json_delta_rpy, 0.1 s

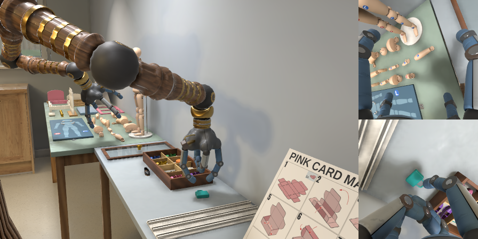R 687 -290 65, 0 0 -100, 11 99 0, 0, tips 0 35 115, 27 0 179, 0 -7 140, -28 0 179. L 447 466 180, 52 35 -78, 45 -89 -10, 195, tips 0 110 179, 110 0 179, 0 -110 179, -110 0 179. Base. Camera 278 -1301 500, 30 93 -21, 95 -31 0

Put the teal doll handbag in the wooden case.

{"right": {"position": {"x": -0.5, "y": -0.1, "z": -0.6}}}
